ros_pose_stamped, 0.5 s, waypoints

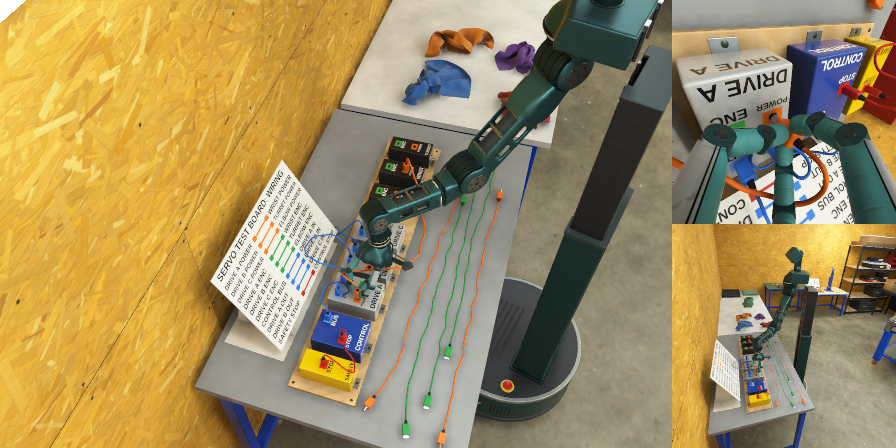R 338 483 107, 6 60 -80, 26 76 59, 8, tips 0 -4 145, 13 8 151, -15 9 151. Base. Camera -170 1250 1556, 37 -50 -78, -84 -55 -5
pose: {position: {x: 0.3381, y: 0.4827, z: 0.1071}, orientation: {x: -0.136, y: -0.939, z: -0.317, w: 0.014}}
gripper: {position: 0.0077}
thumb: {thumb_x: 0.0000, thumb_y: -0.0041, thumb_z: 0.1448}
index: {index_x: 0.0131, index_y: 0.0075, index_z: 0.1508}
middle: {middle_x: -0.0149, middle_y: 0.0086, middle_z: 0.1512}
base: {forward: 0.0000, left: 0.0000, turn_left: 0.000}

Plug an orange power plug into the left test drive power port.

pose: {position: {x: 0.3382, y: 0.4833, z: 0.1003}, orientation: {x: -0.136, y: -0.939, z: -0.317, w: 0.013}}
gripper: {position: 0.0204}
thumb: {thumb_x: 0.0000, thumb_y: 0.0093, thumb_z: 0.1351}
index: {index_x: -0.0205, index_y: -0.0122, index_z: 0.1221}
middle: {middle_x: 0.0196, middle_y: -0.0111, middle_z: 0.1230}
base: {forward: 0.0001, left: 0.0000, turn_left: 0.000}
